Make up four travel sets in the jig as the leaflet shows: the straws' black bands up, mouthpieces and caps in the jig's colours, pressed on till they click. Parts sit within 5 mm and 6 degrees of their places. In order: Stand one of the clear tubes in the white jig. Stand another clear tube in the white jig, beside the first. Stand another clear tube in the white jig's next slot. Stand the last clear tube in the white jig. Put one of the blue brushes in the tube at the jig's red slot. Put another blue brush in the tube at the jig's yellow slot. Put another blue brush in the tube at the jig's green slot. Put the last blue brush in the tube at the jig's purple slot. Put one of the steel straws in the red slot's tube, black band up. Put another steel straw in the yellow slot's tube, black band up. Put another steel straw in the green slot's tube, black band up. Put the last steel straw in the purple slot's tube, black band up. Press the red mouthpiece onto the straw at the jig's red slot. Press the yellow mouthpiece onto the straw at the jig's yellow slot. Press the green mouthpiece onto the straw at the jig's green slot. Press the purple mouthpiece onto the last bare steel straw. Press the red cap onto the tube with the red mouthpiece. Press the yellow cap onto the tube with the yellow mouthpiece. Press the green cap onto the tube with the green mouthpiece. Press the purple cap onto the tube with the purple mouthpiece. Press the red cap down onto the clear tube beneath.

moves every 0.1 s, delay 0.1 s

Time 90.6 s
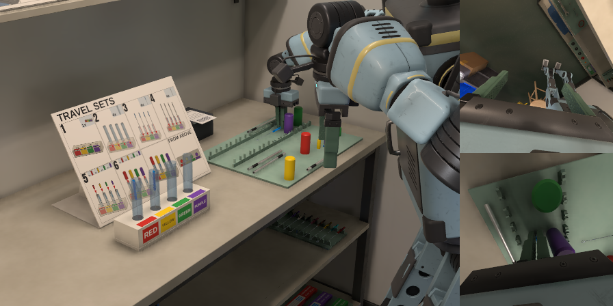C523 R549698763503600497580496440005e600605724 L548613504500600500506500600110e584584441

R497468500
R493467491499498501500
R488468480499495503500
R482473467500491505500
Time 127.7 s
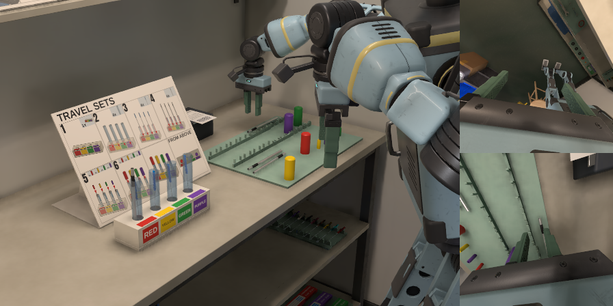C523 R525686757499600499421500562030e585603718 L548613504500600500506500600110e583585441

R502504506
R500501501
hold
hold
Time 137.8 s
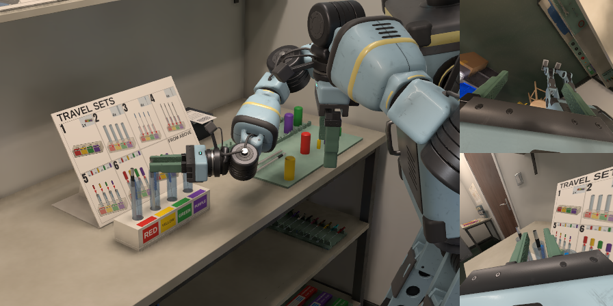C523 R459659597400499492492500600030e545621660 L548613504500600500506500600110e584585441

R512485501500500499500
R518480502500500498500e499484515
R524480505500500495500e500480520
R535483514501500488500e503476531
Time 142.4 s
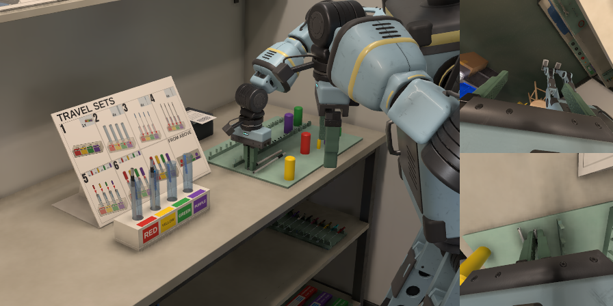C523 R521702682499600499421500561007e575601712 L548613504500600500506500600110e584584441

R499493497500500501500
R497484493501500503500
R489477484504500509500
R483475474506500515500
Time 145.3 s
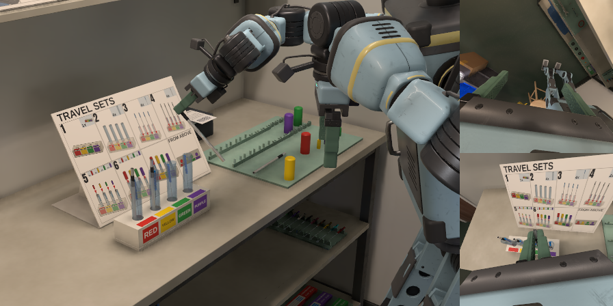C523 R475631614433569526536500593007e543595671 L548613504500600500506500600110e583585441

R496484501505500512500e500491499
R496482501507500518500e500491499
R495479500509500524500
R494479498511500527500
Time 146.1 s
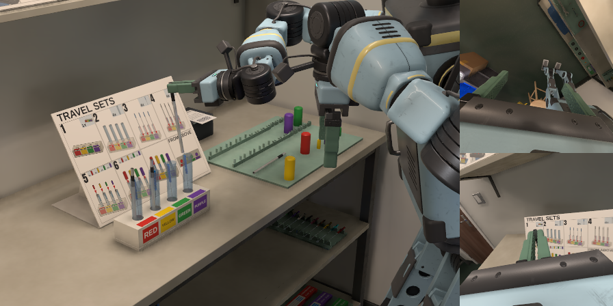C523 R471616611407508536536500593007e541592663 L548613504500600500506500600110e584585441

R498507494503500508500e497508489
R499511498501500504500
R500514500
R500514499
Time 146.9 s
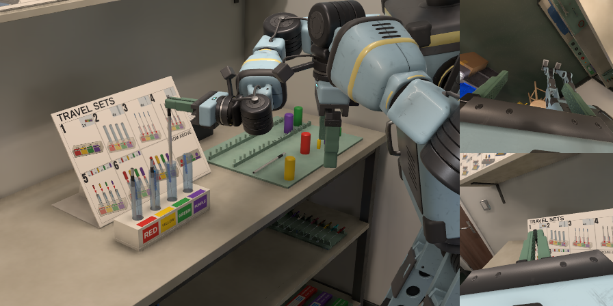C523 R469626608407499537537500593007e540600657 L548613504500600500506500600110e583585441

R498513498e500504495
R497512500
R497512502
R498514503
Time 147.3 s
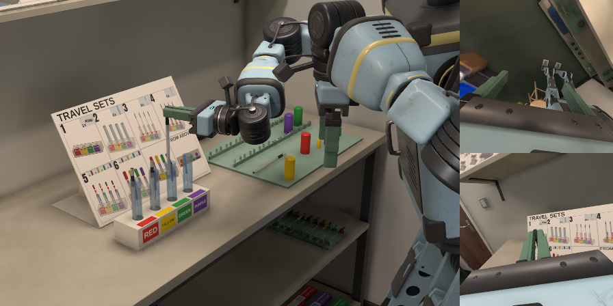C523 R468632608407499537537500593007e540603656 L548613504500600500506500600110e584585441

R499513502
R500513502
R501515501
R501517501
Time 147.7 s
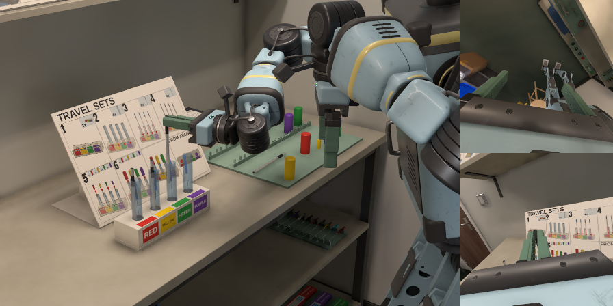C523 R468638609407500537537500593007e540607655 L548613504500600500506500600110e584585441

R501521500e501510495
R501526499e502513493
R501529499e503516492
R501529500
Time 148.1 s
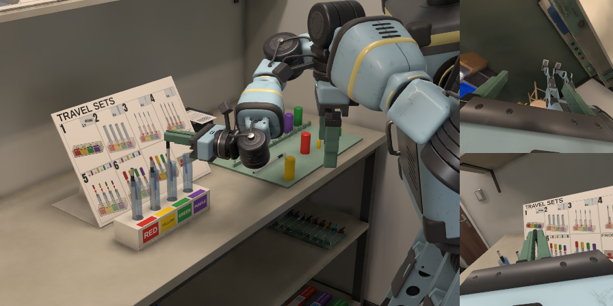C523 R468649609407500537537500593007e541613652 L548613504500600500506500600110e584584441

R500524500
R500517500
R500513500
R500511500
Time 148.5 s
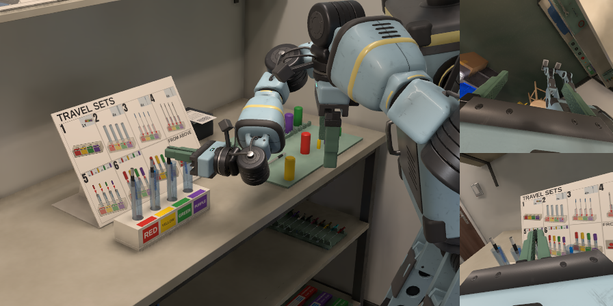C523 R468658609407499537537500593007e543619650 L548613504500600500506500600110e584585441

R501507500
hold
hold
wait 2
R500500500500500500523
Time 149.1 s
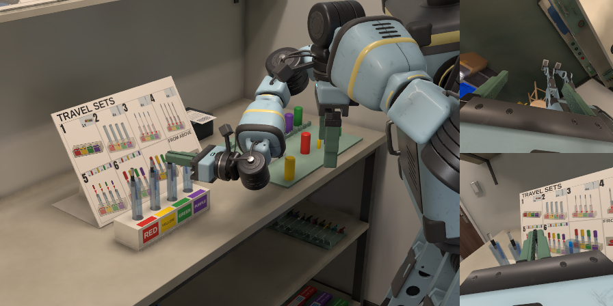C523 R468659609407500537537500593007e543620650 L548613504500600500506500600110e584585441

hold
hold
hold
hold
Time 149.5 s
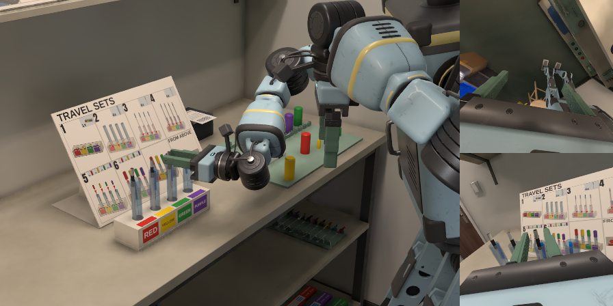C523 R468659609407500537537500593030e543620650 L548613504500600500506500600110e584585441

hold
hold
hold
R505493498
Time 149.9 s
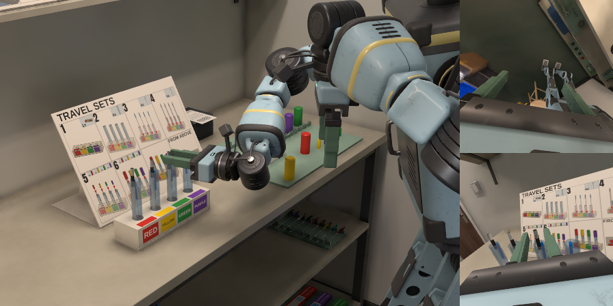C523 R468659609407500537537500593030e543620650 L548613504500600500506500600110e584585441

R511486497e497489504
R517483500498500500500
R523485508495500500500
R530493523489501498500
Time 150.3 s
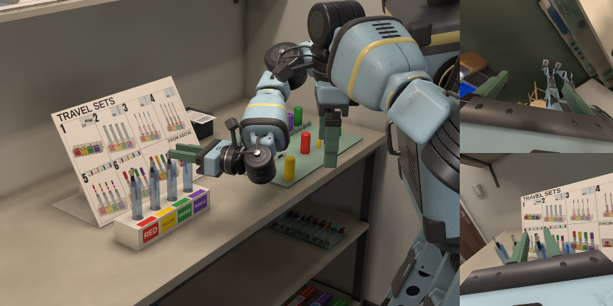C523 R474654609407501536536502593030e542616655 L548613504500600500506500600110e584585441

R535502537482502495500e510498549
R537507544476503493500e517500557
R537508546472505491500e524501560
R536510546471507490500e530502559
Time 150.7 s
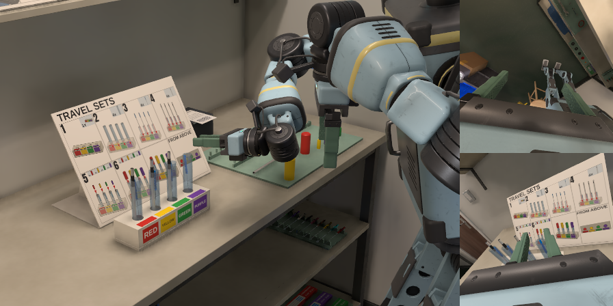C523 R490655625409520536540526588030e550616679 L548613504500600500506500600110e584585441

R533510543471509490500e535502555
R531511541471511489500e538500551
R530510540472512488500e541495547
R529511540473513487500e543493543
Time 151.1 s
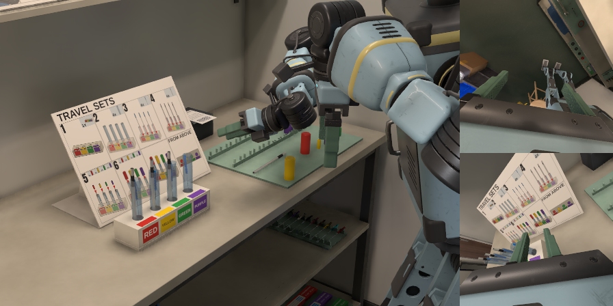C523 R505659643420550532558552563030e566615702 L548613504500600500506500600110e584585441

R528510538475515487500e544489539
R528511538476517487500e544487533
R527510538477518487500e544484529
R527513539479519485500
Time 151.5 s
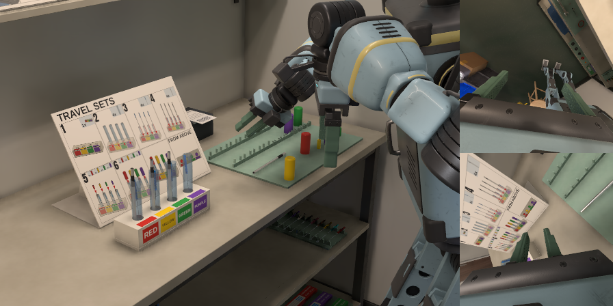C523 R517664660439575524579556524030e586609717 L548613504500600500506500600110e584585441

R526512540480520485500
R527513541482521484500
R528515543483522483500
R528518544485522483500
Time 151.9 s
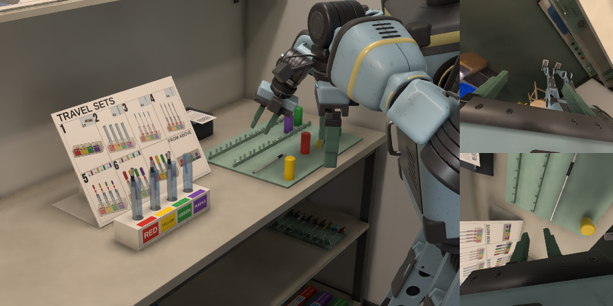C523 R529670678465593514591537482030e604603725 L548613504500600500506500600110e584585441

R527522545487521483500
R524527542490519484500
R519530535493516487500
R512527521496511491500
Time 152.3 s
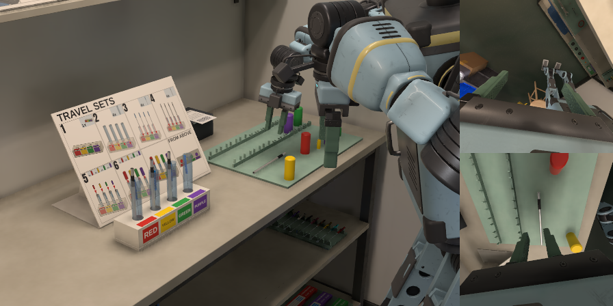C523 R540680697491600502586509450030e611601726 L548613504500600500506500600110e583585441

R506521510498507494500
R502512503
R501504501
hold
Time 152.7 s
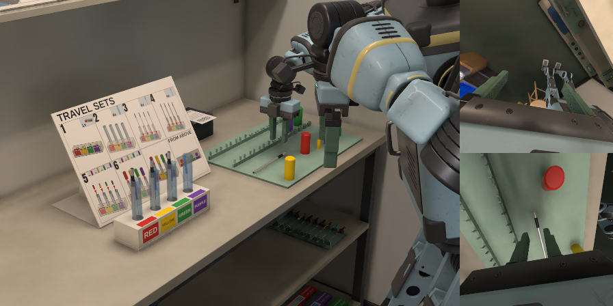C523 R542688702499600499582501442030e610603726 L548613504500600500506500600110e583585441

R500500500500500500500
hold
hold
hold
R503507504500500500494
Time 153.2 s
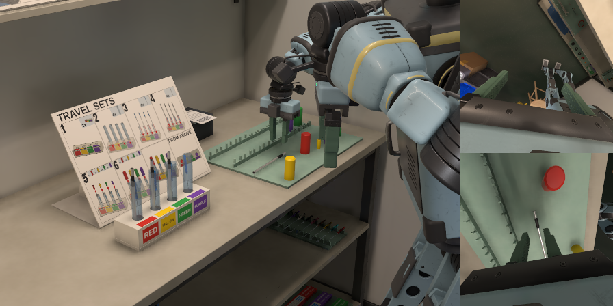C523 R542688702499600499582501442030e610603726 L548613504500600500506500600110e583585441

R507514507
R509519510
R508521510
R506520507
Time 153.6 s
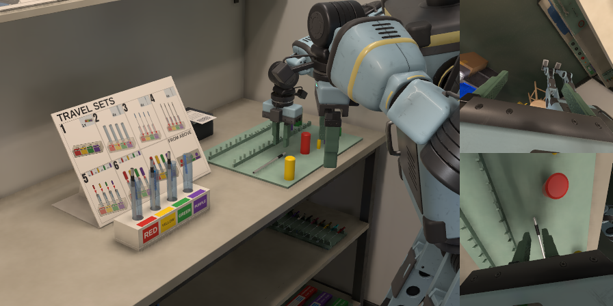C523 R545695705499600499582500442024e611604726 L548613504500600500506500600110e583585441

R502518503
R500513500
R500508499
R500504500
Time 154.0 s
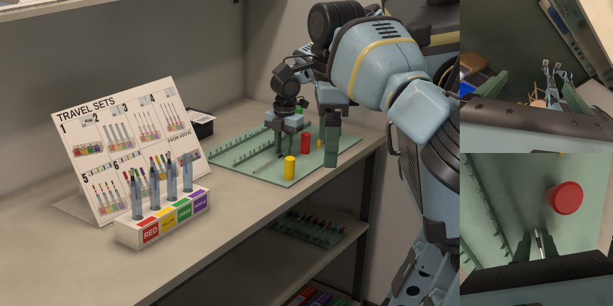C523 R546701706499600499582501442024e609606725 L548613504500600500506500600110e583585441

hold
hold
R500500500500500500483
hold
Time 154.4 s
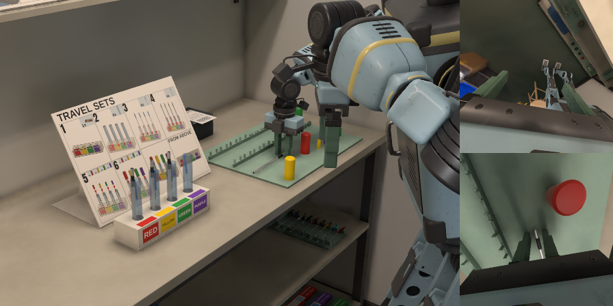C523 R546702706499600499582501442023e609606725 L548613504500600500506500600110e583585441

hold
hold
hold
hold
R498492498500499500500
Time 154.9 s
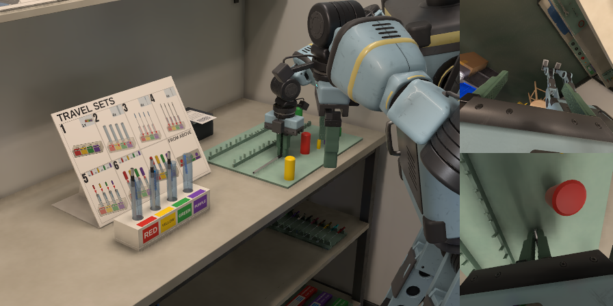C523 R546702706499600500582501442007e609606725 L548613504500600500506500600110e583585441

R495482494500497501500
R487474483501491503500e499492501
R479470471502485506500e491494499
R471466464503479508500
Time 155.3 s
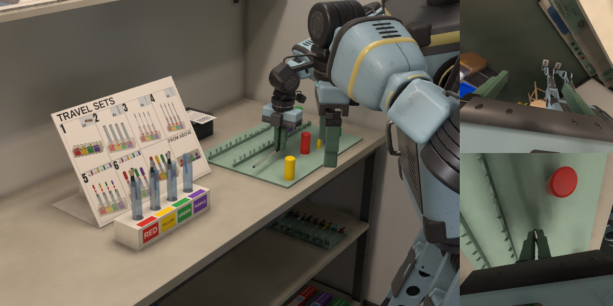C523 R541691699493600501588506454007e608604726 L548613504500600500506500600110e584585441

R469466461504475509500
R468467461506472510500
R469468462508470510500
R470469463509470510500
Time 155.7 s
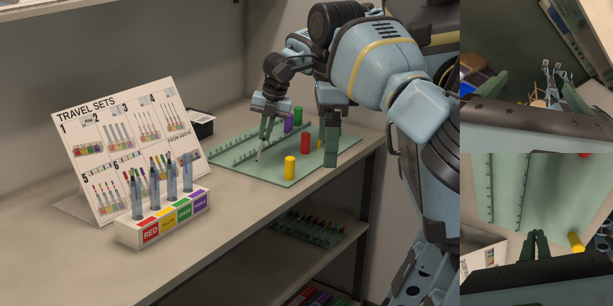C523 R527676682478597504597522495007e600604724 L548613504500600500506500600110e583585441

R471470463510471510500
R472471464512471510500
R472472465513471510500e470497488
R471472465514472509500
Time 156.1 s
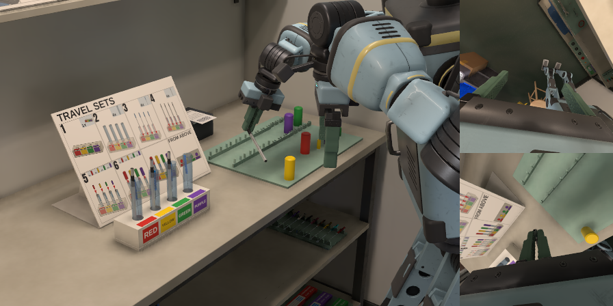C523 R515663666460591508584533543007e587605719 L548613504500600500506500600110e583585441

R471472464515473509500
R471471463516474509500
R470470461518474509500
R469469460519475508500e462487471
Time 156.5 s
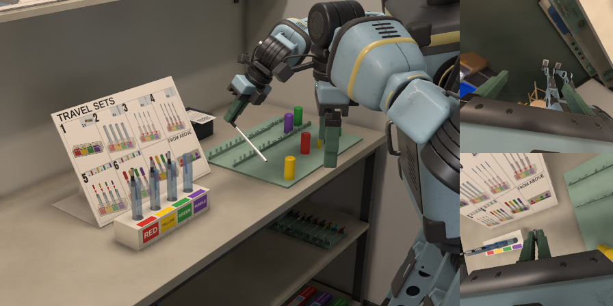C523 R502650649444582511554526580007e571602710 L548613504500600500506500600110e583585441

R468468458519477508500e462483468
R469469459517481507500e465482466
R472473462515485505500
R478477471510489504500
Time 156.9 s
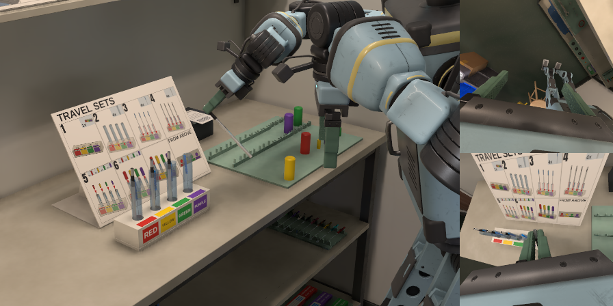C523 R488637631433573514526506596007e556595695 L548613504500600500506500600110e583585441

R486485481506494502500
R493492491503497501500
hold
hold
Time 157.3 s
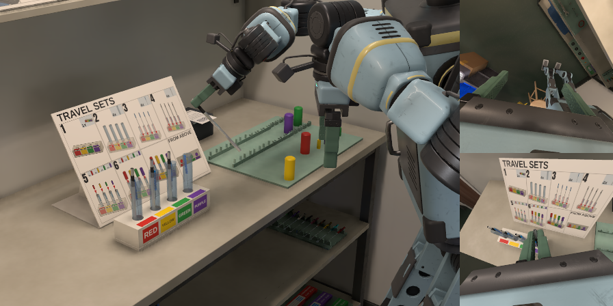C523 R484632626431571514520500598007e552593690 L548613504500600500506500600110e583585441

hold
hold
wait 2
R499496499500500504500
R497491497501500508500
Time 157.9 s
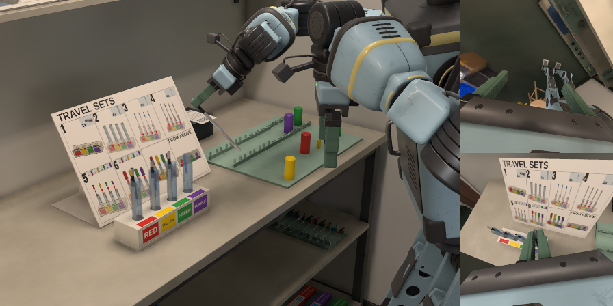C523 R484632626429569514519501598007e552593690 L548613504500600500506500600110e583585441

R495487496503500513500
R494483495504500518500e497498495
R493480493505500524500e496500493
R492477492506500529500e494503490
